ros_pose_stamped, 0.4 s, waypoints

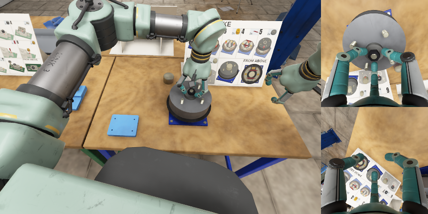R 552 -327 166, 41 -9 -91, -26 94 -21, 56, tips 0 -36 146, 31 18 146, -31 18 147. L 509 -18 136, 0 0 -100, -39 92 0, 38, tips 0 27 146, 24 -13 147, -23 -14 146. Base. Head 13 54. Camera 98 14 563, 57 13 -81, 22 -97 0
right_pose: {position: {x: 0.5525, y: -0.3267, z: 0.1656}, orientation: {x: -0.152, y: 0.964, z: -0.077, w: 0.202}}
right_gripper: {position: 0.0561}
right_thumb: {thumb_x: 0.0000, thumb_y: -0.0359, thumb_z: 0.1462}
right_index: {index_x: 0.0314, index_y: 0.0181, index_z: 0.1464}
right_middle: {middle_x: -0.0312, middle_y: 0.0181, middle_z: 0.1466}
left_pose: {position: {x: 0.5090, y: -0.0180, z: 0.1356}, orientation: {x: -0.200, y: 0.980, z: 0.000, w: 0.001}}
left_gripper: {position: 0.0385}
left_thumb: {thumb_x: 0.0000, thumb_y: 0.0273, thumb_z: 0.1464}
left_index: {index_x: 0.0237, index_y: -0.0135, index_z: 0.1465}
left_middle: {middle_x: -0.0234, middle_y: -0.0137, middle_z: 0.1463}
base: {forward: 0.0000, left: 0.0000, turn_left: 0.000}
head: {pan: 0.224, tilt: 0.939}

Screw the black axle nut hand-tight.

right_pose: {position: {x: 0.5524, y: -0.3267, z: 0.1654}, orientation: {x: -0.152, y: 0.964, z: -0.077, w: 0.202}}
right_gripper: {position: 0.0559}
right_thumb: {thumb_x: 0.0000, thumb_y: -0.0360, thumb_z: 0.1462}
right_index: {index_x: 0.0313, index_y: 0.0175, index_z: 0.1464}
right_middle: {middle_x: -0.0310, middle_y: 0.0183, middle_z: 0.1465}
left_pose: {position: {x: 0.5088, y: -0.0184, z: 0.1353}, orientation: {x: -0.227, y: 0.974, z: 0.000, w: 0.000}}
left_gripper: {position: 0.0330}
left_thumb: {thumb_x: 0.0000, thumb_y: 0.0233, thumb_z: 0.1464}
left_index: {index_x: 0.0197, index_y: -0.0115, index_z: 0.1465}
left_middle: {middle_x: -0.0194, middle_y: -0.0117, middle_z: 0.1463}
